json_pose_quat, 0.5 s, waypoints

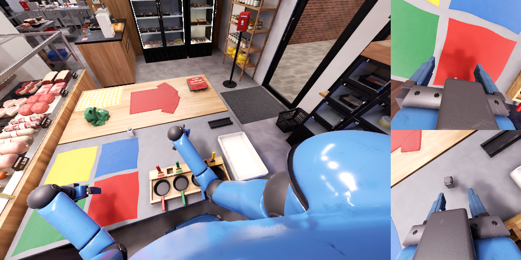R 624 -152 168, 58 -33 -75, -49 -87 0, 53. L 451 412 118, 26 0 -97, 0 -100 0, 94. Base. Camera 102 -28 820, 60 -23 -77, -36 -93 0
{"right": {"position": [0.624, -0.152, 0.168], "rotation": [0.090, 0.903, -0.237, 0.345], "gripper": 0.053}, "left": {"position": [0.451, 0.412, 0.118], "rotation": [0.002, -0.991, -0.002, -0.131], "gripper": 0.094}, "base": [0.000, 0.000, 0.000]}

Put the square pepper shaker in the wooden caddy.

{"right": {"position": [0.678, -0.146, 0.108], "rotation": [0.099, 0.898, -0.259, 0.343]}}
